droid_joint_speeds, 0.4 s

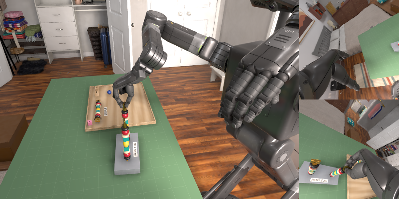R joints 121 48 -113 120 69 -92 107, 457 -240 212, 3 -3 -100, 80 -60 4, 1, tips 15 38 124, 23 53 126, 6 54 125, -10 43 56, -22 42 51. L joints 131 54 -76 113 98 -104 60, 363 218 439, 0 0 -100, -100 0 0, 96, tips 15 12 123, 21 -106 124, 4 -106 125, -13 -107 122, -28 -104 102. Torso joints 320. Base. Camera 665 437 643, -37 -78 -51, -91 43 0

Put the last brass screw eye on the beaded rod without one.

[0.00, -0.18, -0.03, -0.15, 0.18, -0.22, 0.40, 1.00, 0.000, 0.000, 0.000, 0.000, 0.000, 0.000, 0.000, 0.000, 0.000, 0.000, 0.000, 0.000, 0.000, 0.000, 0.000, 0.00, 0.00, 0.00, 0.00, 0.00, 0.00, 0.00, 0.00, 0.000, 0.000, 0.000, 0.000, 0.000, 0.000, 0.000, 0.000, 0.000, 0.000, 0.000, 0.000, 0.000, 0.000, 0.000, 0.000, 0.000, 0.000, 0.000]
